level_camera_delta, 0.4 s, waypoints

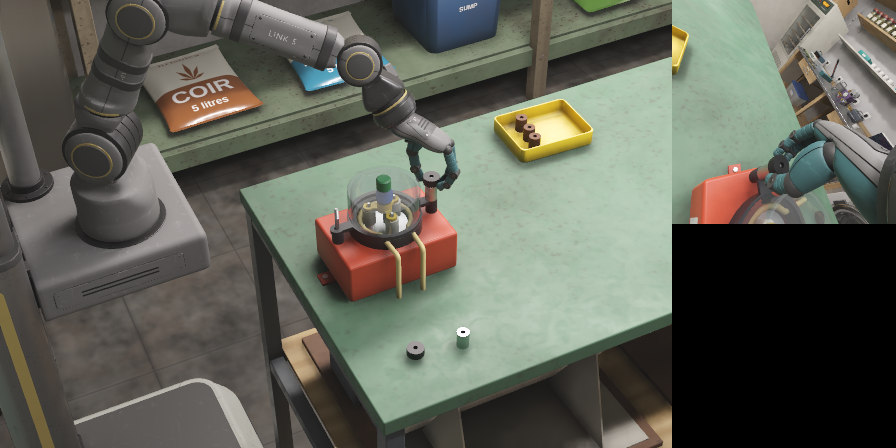R 94 1041 1316, 0 100 0, 90 0 -43, 21, tips 13 22 104, 20 55 106, 5 56 105. Base. Camera 1173, -3 65 76, 100 5 0

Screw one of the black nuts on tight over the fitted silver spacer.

R500500500500500500480t503528489i498484495m499486494 B500500500
